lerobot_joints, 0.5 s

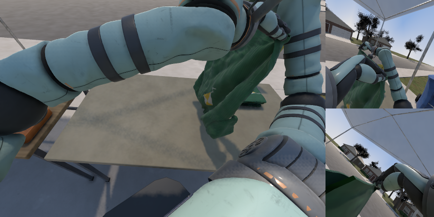R joints 12 78 43 96 87 -59 21, 482 -573 511, 78 -8 -62, 62 -6 78, 0, tips 12 40 103, 19 41 105, 4 38 105. L joints 113 -2 -53 85 59 -39 126, 218 -386 511, -53 -78 -32, -77 61 -21, 0, tips 11 -36 104, 18 -39 105, 3 -42 107. Torso joints 261. Base. Head -32 45. Camera 116 -47 584, 53 -37 -77, -52 -85 5
{"right_j1.pos": 11.8, "right_j2.pos": 78.0, "right_j3.pos": 43.2, "right_j4.pos": 96.5, "right_j5.pos": 86.9, "right_j6.pos": -58.8, "right_j7.pos": 20.7, "right_grip.pos": 0, "right_thumb_x.pos": 12.2, "right_thumb_y.pos": 40.4, "right_thumb_z.pos": 103.1, "right_index_x.pos": 18.9, "right_index_y.pos": 41.4, "right_index_z.pos": 105.3, "right_middle_x.pos": 3.5, "right_middle_y.pos": 37.8, "right_middle_z.pos": 105.4, "left_j1.pos": 112.7, "left_j2.pos": -2.1, "left_j3.pos": -53.0, "left_j4.pos": 85.0, "left_j5.pos": 59.2, "left_j6.pos": -39.1, "left_j7.pos": 125.7, "left_grip.pos": 0, "left_thumb_x.pos": 10.8, "left_thumb_y.pos": -35.6, "left_thumb_z.pos": 104.4, "left_index_x.pos": 18.2, "left_index_y.pos": -39.3, "left_index_z.pos": 104.6, "left_middle_x.pos": 3.1, "left_middle_y.pos": -42.0, "left_middle_z.pos": 106.6, "t1.pos": 261.3, "forward.pos": 0.0, "left.pos": 0.0, "turn_left.pos": 0.0, "pan.pos": -31.5, "tilt.pos": 44.7}

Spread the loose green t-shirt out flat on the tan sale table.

{"right_j1.pos": 11.9, "right_j2.pos": 78.0, "right_j3.pos": 43.0, "right_j4.pos": 96.7, "right_j5.pos": 86.5, "right_j6.pos": -58.7, "right_j7.pos": 21.1, "right_grip.pos": 0, "right_thumb_x.pos": 18.7, "right_thumb_y.pos": 72.3, "right_thumb_z.pos": 80.8, "right_index_x.pos": 13.4, "right_index_y.pos": 14.1, "right_index_z.pos": 88.4, "right_middle_x.pos": 4.8, "right_middle_y.pos": 25.5, "right_middle_z.pos": 97.0, "left_j1.pos": 112.6, "left_j2.pos": -2.1, "left_j3.pos": -53.0, "left_j4.pos": 85.1, "left_j5.pos": 59.2, "left_j6.pos": -39.1, "left_j7.pos": 125.7, "left_grip.pos": 0, "left_thumb_x.pos": 17.8, "left_thumb_y.pos": -72.4, "left_thumb_z.pos": 81.3, "left_index_x.pos": 14.1, "left_index_y.pos": -16.0, "left_index_z.pos": 89.5, "left_middle_x.pos": 4.7, "left_middle_y.pos": -25.8, "left_middle_z.pos": 96.4, "t1.pos": 261.3, "forward.pos": 0.1, "left.pos": 0.0, "turn_left.pos": 0.0, "pan.pos": -31.4, "tilt.pos": 44.7}
